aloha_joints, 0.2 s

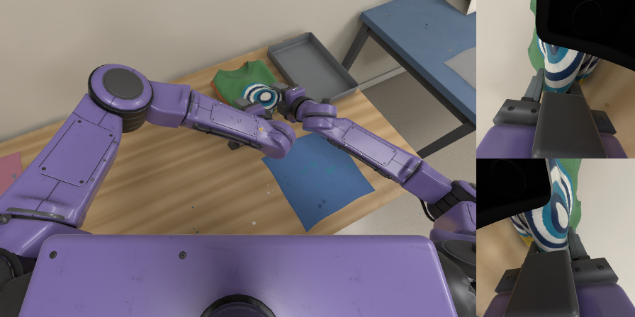R joints 33 48 123 108 -155 -41 -34, 594 -122 77, 78 39 -49, 44 21 87, 45. L joints 86 -4 60 87 -102 -120 82, 534 -10 76, 78 39 -48, -43 -22 -88, 45. Torso joints 743. Base. Head 0 66. Camera 110 0 656, 41 0 -91, 0 -100 0
[1.510, -0.076, 1.041, 1.516, -1.775, -2.097, 1.426, 0.48, 0.580, 0.837, 2.139, 1.893, -2.704, -0.716, -0.596, 0.48, 0.743, 0.000, 0.000, 0.000, 0.002, 1.153]

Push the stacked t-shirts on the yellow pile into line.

[1.522, -0.069, 1.047, 1.524, -1.768, -2.097, 1.419, 0.85, 0.596, 0.838, 2.137, 1.897, -2.682, -0.728, -0.599, 0.85, 0.743, 0.000, 0.000, 0.000, 0.002, 1.151]
